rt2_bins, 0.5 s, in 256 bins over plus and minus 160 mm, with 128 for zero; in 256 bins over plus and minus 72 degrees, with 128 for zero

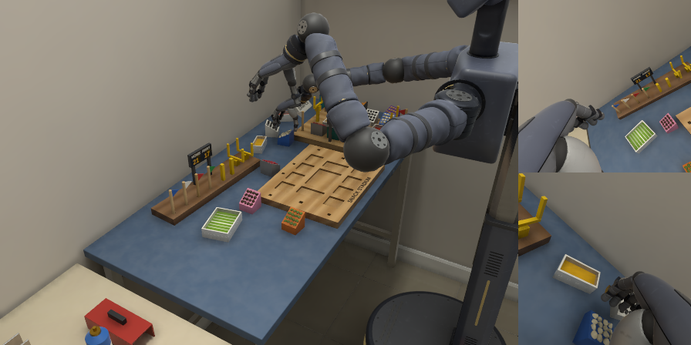R 740 -179 93, 0 0 -100, 100 5 0, 68, tips 15 5 125, 21 88 126, 4 88 125, -12 89 122, -27 90 109. L 488 368 473, 0 0 -100, -100 0 0, 96, tips 15 12 123, 21 -106 124, 4 -106 125, -13 -107 122, -28 -104 102. Base. Camera -65 1410 976, 43 -73 -53, -87 -49 -3

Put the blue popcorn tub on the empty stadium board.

0 133 119 134 128 122 129 85 128 131 128 128 126 128 128 127 128 128 127 128 128 127 128 128 128 128 128 128 128 0 128 128 128 128 128 128 128 128 128 128 128 128 128 128 128 128 128 128
